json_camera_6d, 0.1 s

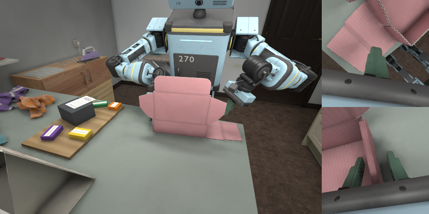R -23 58 761, -13 99 -8, -97 -11 20, 45. L 273 21 692, -30 76 57, -38 -65 66, 0. Base. Camera 1305, -1 -87 -49
{"right": {"position": [-0.023, 0.058, 0.761], "rotation": [-0.192, -0.101, -0.976, -0.973, -0.109, 0.203], "gripper": 0.045}, "left": {"position": [0.273, 0.021, 0.692], "rotation": [-0.874, 0.016, -0.485, -0.379, -0.647, 0.662], "gripper": 0.000}, "base": [0.000, 0.000, 0.000]}

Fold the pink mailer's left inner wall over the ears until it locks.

{"right": {"position": [-0.023, 0.058, 0.761], "rotation": [-0.192, -0.100, -0.976, -0.973, -0.110, 0.203], "gripper": 0.045}, "left": {"position": [0.292, 0.028, 0.693], "rotation": [-0.792, 0.082, -0.605, -0.496, -0.663, 0.560], "gripper": 0.000}, "base": [0.000, 0.000, 0.000]}
